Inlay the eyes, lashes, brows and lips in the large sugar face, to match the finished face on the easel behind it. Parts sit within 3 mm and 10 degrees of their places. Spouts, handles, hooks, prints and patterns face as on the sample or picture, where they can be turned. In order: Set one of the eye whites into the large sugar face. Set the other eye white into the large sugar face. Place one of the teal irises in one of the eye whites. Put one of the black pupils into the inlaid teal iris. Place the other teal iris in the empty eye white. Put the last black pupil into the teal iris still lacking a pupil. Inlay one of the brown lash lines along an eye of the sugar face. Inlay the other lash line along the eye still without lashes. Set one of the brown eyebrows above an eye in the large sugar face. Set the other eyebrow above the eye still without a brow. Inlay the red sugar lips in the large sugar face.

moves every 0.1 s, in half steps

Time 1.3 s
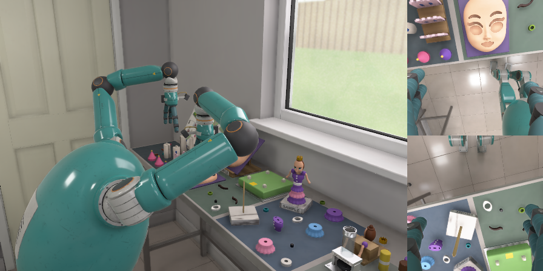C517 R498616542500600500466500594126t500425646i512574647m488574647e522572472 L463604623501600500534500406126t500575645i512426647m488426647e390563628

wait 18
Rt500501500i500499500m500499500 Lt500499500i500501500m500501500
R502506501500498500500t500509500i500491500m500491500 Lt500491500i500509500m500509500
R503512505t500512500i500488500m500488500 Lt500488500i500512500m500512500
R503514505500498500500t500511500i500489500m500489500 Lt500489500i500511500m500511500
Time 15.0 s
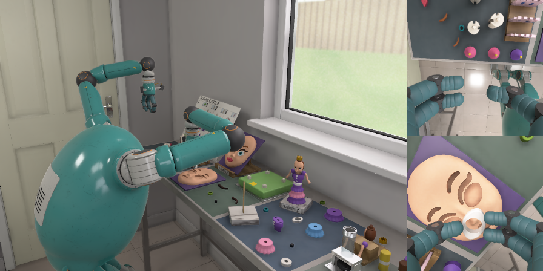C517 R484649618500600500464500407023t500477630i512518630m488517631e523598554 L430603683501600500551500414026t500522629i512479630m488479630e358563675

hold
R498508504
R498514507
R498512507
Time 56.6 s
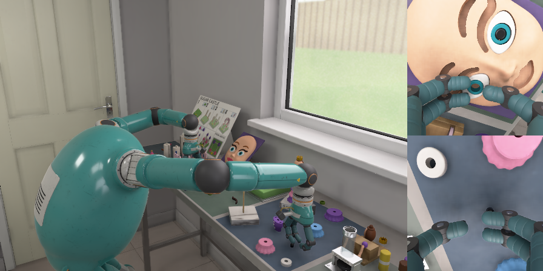C517 R572666492500600500465500594016t500483630i512516631m488516631e504594463 L482660630500600500437500423015t500518630i512486630m488486631e435610689

R502516499 L500468500
R499508498 L500456500
Ri500503503 L503452500
L503458500
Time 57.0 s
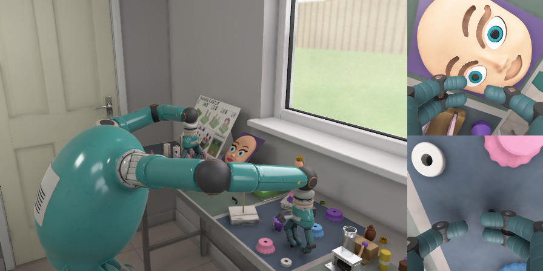C517 R572667492500600500465500594015t500483630i512514628m488516631e505594463 L482652631500600500437500422020t500519630i512483631m488483631e436606689

Ri500504504 L502474499
Ri500505505
hold
Ri500506505
hold
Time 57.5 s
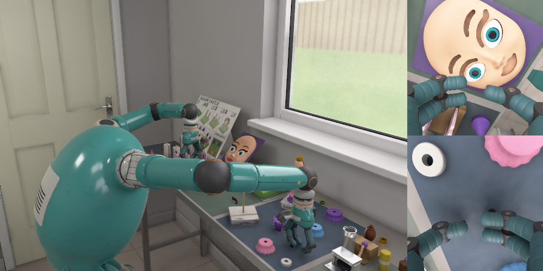C517 R572667492500600500465500594015t500483630i512514629m488516631e505594463 L482649631500600500437500422020t500519630i512482631m488483631e436604688

Ri500507506
hold
Ri500508506
hold
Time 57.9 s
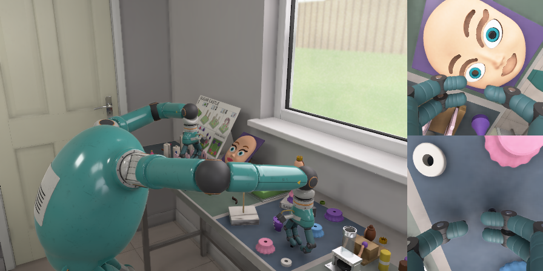C517 R572667492500600500465500594015t500483630i512515630m488516631e505594463 L482649631500600500437500422020t500519630i512482631m488483631e436604688

hold
Ri500508506
hold
L503500500
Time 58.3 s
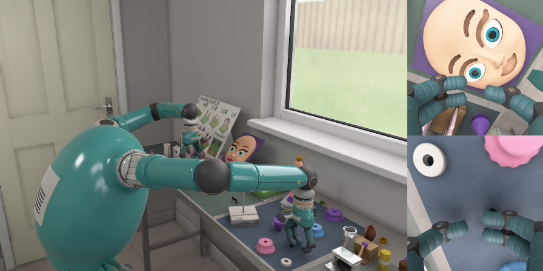C517 R572667492500600501465499594016t500483630i512516630m488516631e505594463 L482649631500600500437500423020t500519630i512482631m488483631e436604688

Ri500508505
hold
R500500500i500502501 L502500499
R497478503499498498500i500496498
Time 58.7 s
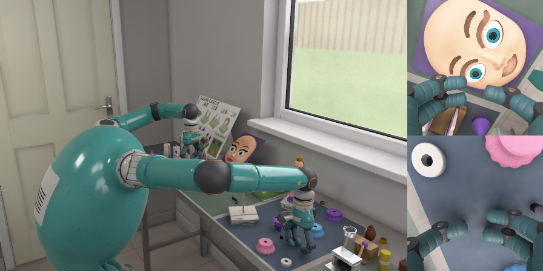C517 R572667492500600500465500594019t500483630i512522634m488516631e505594463 L482649630500600500437500423020t500519630i512482631m488483631e436604688

R491460505500492500500i500495497
R479448512500482500500i500495497
R470450517500476500500i500497498
R473470515500480500500
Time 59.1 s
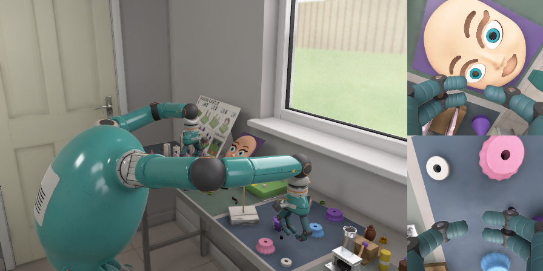C517 R567657494500600500453500588016t500483630i512517631m488516631e501592461 L482649630500600500437500422020t500519630i512482631m488483631e436604688

R485490510500486500500
R494500505
hold
hold
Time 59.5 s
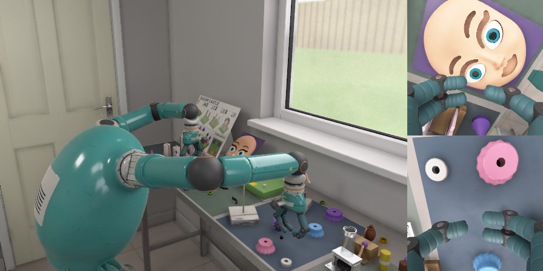C517 R566657495501600500449500586016t500483630i512516631m488516631e500591460 L482649630500600500437500422020t500519630i512482631m488483631e436604688

R497500505501488502500
R495498512501472502500
R493496519498456501500
R491496523498446501500
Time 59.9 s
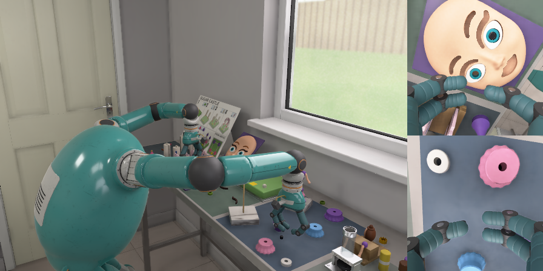C517 R565656498500600500430500571016t500483630i512516631m488516631e500591460 L482649630500600500437500422020t500519630i512482631m488483631e436604688

R488494526501438502500
R486494527501434502500
R487494524500438500500
R488496523498444501500
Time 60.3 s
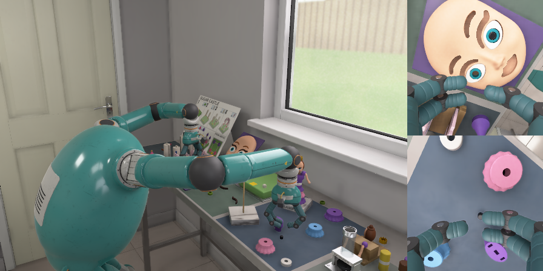C517 R562655504500600500405500533016t500483630i512516631m488516631e500591460 L482649630500600500437500422020t500519630i512482631m488483631e436604688

R493504516500458503500
R496516511501474502500
hold
R500504500500498500500
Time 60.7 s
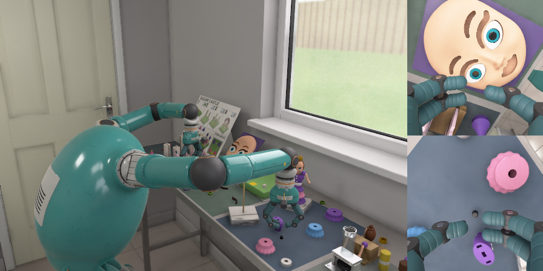C517 R561657506500600500401500516016t500483630i512516631m488516631e501591461 L482649630500600500437500422020t500519630i512482631m488483631e436604688

R500500500
R500500500500500500500
R500504500
R502524499
R502546499
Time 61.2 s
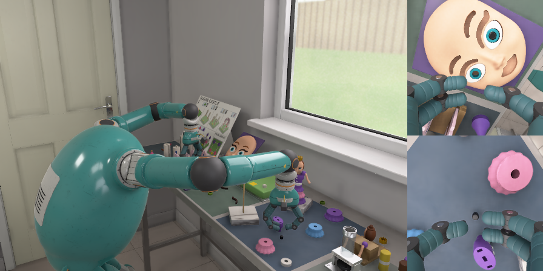C517 R561660505500600500401500516016t500483630i512516631m488516631e501591461 L482649630500600500437500422020t500519630i512482631m488483631e436604688

R500552500
R500544500
R500526500
hold
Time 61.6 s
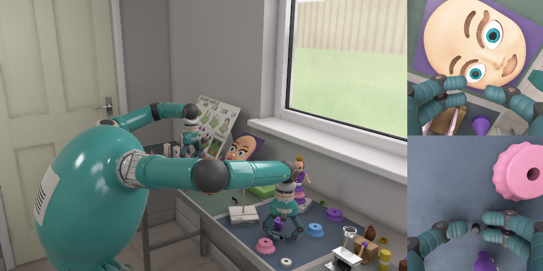C517 R561668505500600500401500517016t500483630i512516631m488516631e503593462 L482649630500600500437500422020t500519630i512482631m488483631e436604688

hold
hold
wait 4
R500500497t500505500i500494500m500495500 L481496518
L463490540
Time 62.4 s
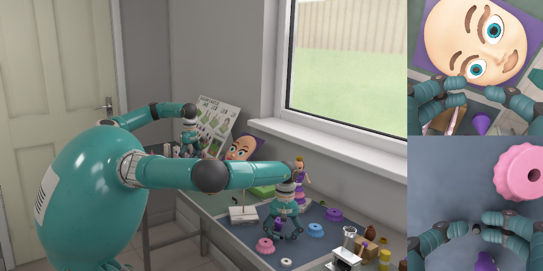C517 R562668505500600500401500516012t500485630i512514631m488514631e503593461 L480648633500600500437501422020t500519630i512482631m488483631e434604689

R499498498m500495500 L440486562
Rt500504500i500494500m500494500 L426484576498500501500
Rt500503500i500494500m500495500 L419486584
Rt500499500m500499500 L416490587
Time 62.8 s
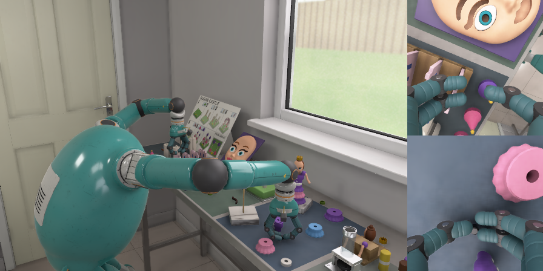C517 R561668505500600500401500516003t500488631i512507631m488510632e502593461 L464645649500600500437500422020t500519630i512482631m488482631e413602699

Rt500500499i500500499m500498499 L415494588e359474520
L415496588e355466505
Rm500499499 L415498588e355464490
L416498587e359456473
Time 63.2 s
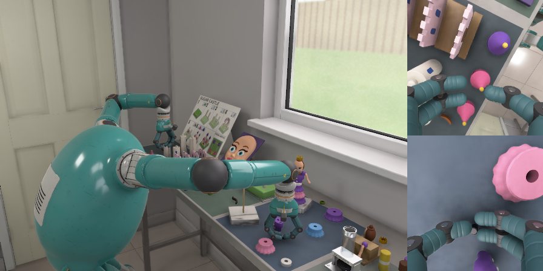C517 R561668505500600500401500517004t500487630i512508630m488509631e502593461 L446645668500600500437500423020t500519630i512482631m488482631e382596700

L418500586
R502498499 L422498582
R500480500 L438498566
R500458500t500501499i500499500 L457500545
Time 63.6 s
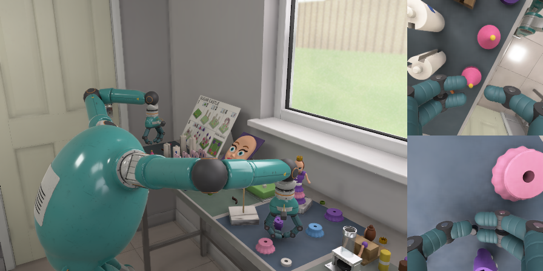C517 R561665505500600500401500516004t500488630i512508630m488509631e502593461 L432645684500600499437499422020t500519630i512482631m488482631e358586691

R500430500 L478500524
R501406502
R499390508m500499500
R497388521
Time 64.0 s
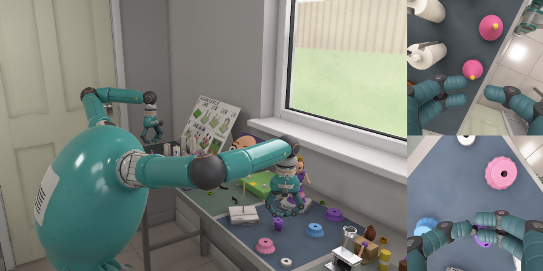C517 R561644506500600500401500516003t500488629i512507630m488509631e501590461 L430645686500600500437499422020t500519630i512482631m488482631e355585689

R491410555 L500500500
R487438587e544506539
R484470611500500500500e550504549
R482490621
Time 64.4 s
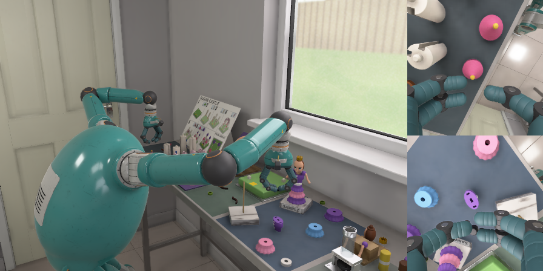C517 R558633525500600500401500516003t500488629i512507630m488509631e509591468 L430645686500600500437499422020t500519630i512482631m488482631e355585689

R479502620
R476504620
R469502618
R459502616502500499500
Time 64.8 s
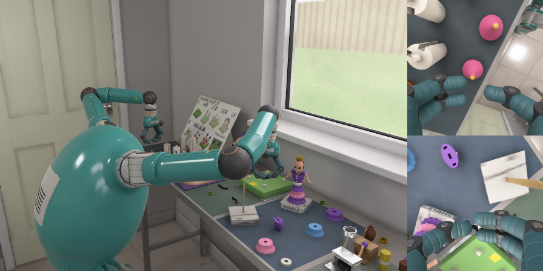C517 R552633551500600499401500516003t500488629i512507630m488509631e520593483 L430645686499600500437499422020t500519630i512482631m488482631e355585689

R450500611e533502569
R440500606e528496573
R432500599e523496570
R423502594
